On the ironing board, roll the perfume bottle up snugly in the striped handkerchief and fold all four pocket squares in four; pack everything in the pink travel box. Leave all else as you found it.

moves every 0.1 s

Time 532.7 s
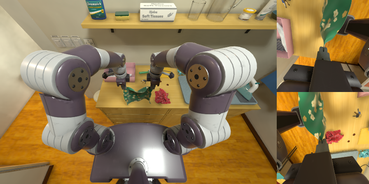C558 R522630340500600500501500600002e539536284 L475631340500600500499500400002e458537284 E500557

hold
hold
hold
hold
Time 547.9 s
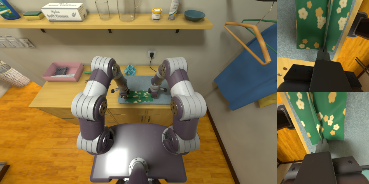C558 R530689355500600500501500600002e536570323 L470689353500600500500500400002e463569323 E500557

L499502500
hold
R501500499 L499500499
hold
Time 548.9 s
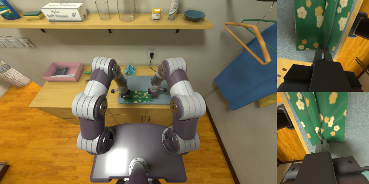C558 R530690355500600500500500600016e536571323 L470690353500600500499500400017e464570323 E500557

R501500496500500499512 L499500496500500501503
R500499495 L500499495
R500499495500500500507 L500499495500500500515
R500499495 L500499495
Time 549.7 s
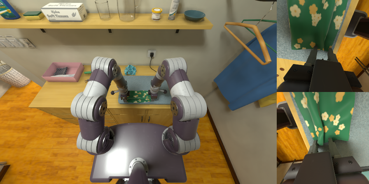C558 R530690352501600500500500600037e536570322 L470690349500600500499500400037e464569322 E500557

R500500495500500500507 L500500495500500500507
R500500495 L500500495
R500500495 L500501495
hold
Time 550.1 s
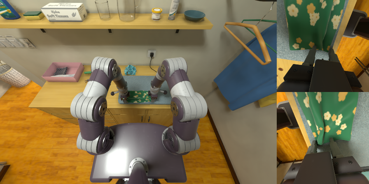C558 R530690350501600500500500600045e535570322 L470691348500600500499500400044e464569322 E500557

hold
hold
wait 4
R500500499500500500505 L500501499500500500503
R500499500
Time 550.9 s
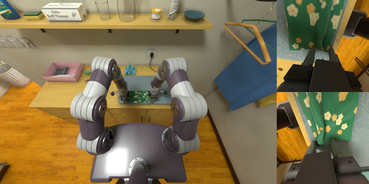C558 R530690350501600500500500600049e535570322 L470691348500600500499500400047e464569322 E500557

R500499502500500500506 L500500501500500500504
R500500503
R500500503500500500505 L500500502500500500504
R500500503 L499500502
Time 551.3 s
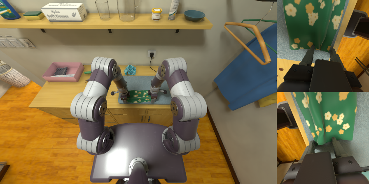C558 R530690352500600500500500600060e535570322 L470691349500600500499500400054e464569322 E500557

R500500503500500500506 L499500502500500500503
R500500503 L500500501
R500499503 L500500501
hold
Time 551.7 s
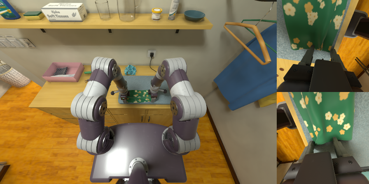C558 R530690353500600500500500600066e536570323 L470691350500600500499500400057e464569323 E500557

R500500500 L500501500
hold
hold
R499492498500501500500 L501492499
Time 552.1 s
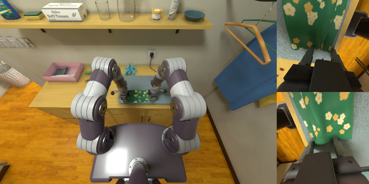C558 R530690353500600500500500600066e536570323 L470690350500600500499500400057e464569323 E500557

R498485495 L503485498499500500500
R495487487 L505487493
R493493478 L506494489
R492497474 L507498488
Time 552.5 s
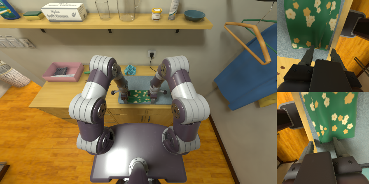C558 R528686347501600500501500600066e534565319 L472686347500600500499500400058e465565320 E500557

R492499475 L506500488
R495503484 L504503492
R498507493 L502506496
R499509498 L501508499
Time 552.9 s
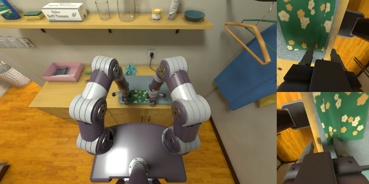C558 R526688341501600500501500600066e532565317 L473688344500600499499499400058e466566319 E500557

R499509499 L501508499
hold
R500501498 L500500499
hold
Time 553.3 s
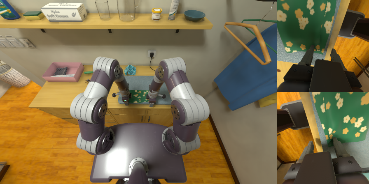C558 R526690341500600500501500600066e532567318 L473690344500600499499499400058e467567320 E500557

hold
hold
hold
R500499500
R500499500
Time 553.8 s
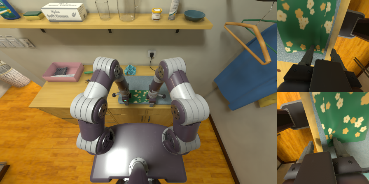C558 R526690341500600500501500600066e532567318 L473690344500600499499499400058e467567320 E500557

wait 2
L500500499
hold
R500500500 L500500499
L500500499
R500499498 L500500498
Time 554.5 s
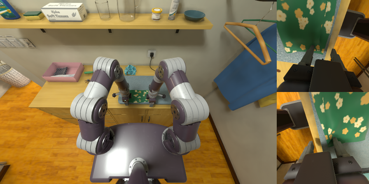C558 R526690342500600500501500600066e532567318 L473690344500600499499499400058e467568320 E500557

R500499497 L500500495
R500500496 L500500493
R500500495 L500500493
R500499495 L500501493
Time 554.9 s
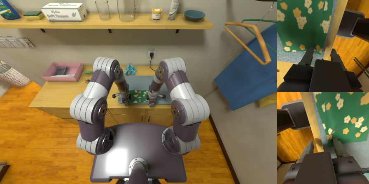C558 R526690340500600500501500600066e532567318 L474691342500600500499500400058e467567320 E500557

R500499495 L500500492
R500500495 L499500491
R500500496 L500500492
R500499496 L500500493
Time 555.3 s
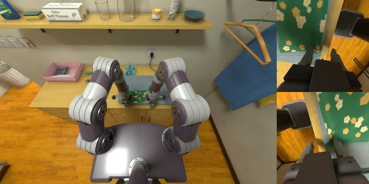C558 R526690339501600500501500600066e532567318 L473691339500600500499500400058e467567319 E500557

R500499496 L500500493
R500500496 L500500494
L500500496
hold
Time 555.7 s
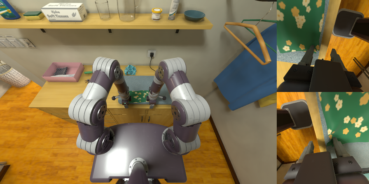C558 R526690338500600500501500600066e532566317 L473691338500600500499500400058e467566318 E500557

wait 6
R501499501 L499500500
R501500502 L498500501
R501500503 L498500502
R501499503 L498500503
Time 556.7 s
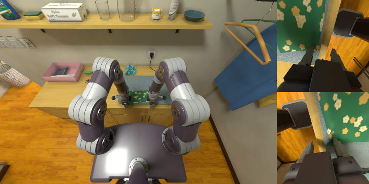C558 R527690339500600500501500600066e532567318 L473691338500600500499500400057e467567319 E500557

hold
hold
hold
hold
R501493499 L500494501
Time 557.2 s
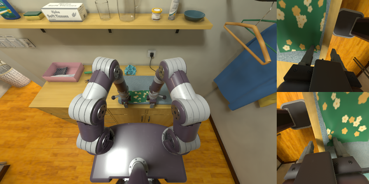C558 R527690339500600500501500600066e532567318 L473691339500600499499499400057e467567319 E500557

R501486499 L499488502
R500484499 L499485501
R500487498500501501486 L500484500501500501492
R500491500500507501500 L499485500
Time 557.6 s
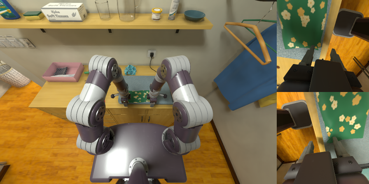C558 R527685339500600500502500600065e533562315 L473685339500600500499500400049e466562316 E500557

R501494502500514500500 L498486502500500500500
R501495504500517500500 L495487502
R500495506500518500500 L493487502
R500495507500518500500 L491487502
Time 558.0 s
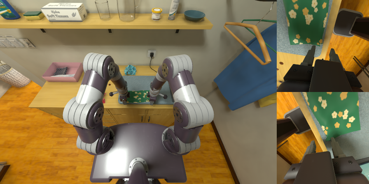C558 R527683341500600500525500597052e534561314 L471679340500600500499500400050e464558313 E500557

R501495508500517500500 L490487502
R501496509500517500500 L489487502
R501497510500517500500 L488488502
R500497510500517500500 L487489503
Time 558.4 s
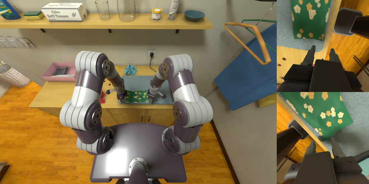C558 R528681345500600500549500587052e535561315 L466674342500600500499500400050e460555311 E500557

R500498509500517500500 L487489502
R500498509500518500500 L487489502
R501498508500518500494 L487489502500500500503
R501499507500517500500 L487490503
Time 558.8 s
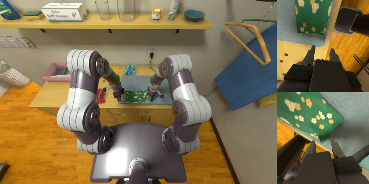C558 R528681349500600499570501571046e535562317 L460670343500600500499500400053e456552309 E500557

R500500507501517500500 L487490502500500501495
R500500506501517500500 L487491503
R500500506500517500500 L487491503
R500501506500517500500 L486491503
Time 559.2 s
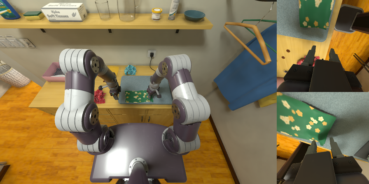C558 R528681353500600500586500551046e535563318 L455666345500600500499500400048e453550307 E500557

R499502506500517500500 L485491503
R499502506500517500500 L485491502
R499502506501517500500 L484492503
R500503506501518500500 L483492503
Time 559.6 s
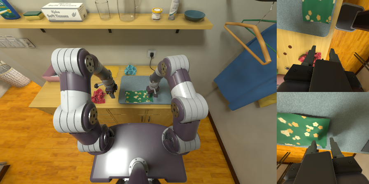C558 R527682356500600500596500527046e535565320 L448663347500600500499500400048e450549306 E500557

R499504505500518500500 L483492503
R499504505500517500500 L483492504500500500500
R499503505501516500500 L484494503
R500502503501510500500 L490496501
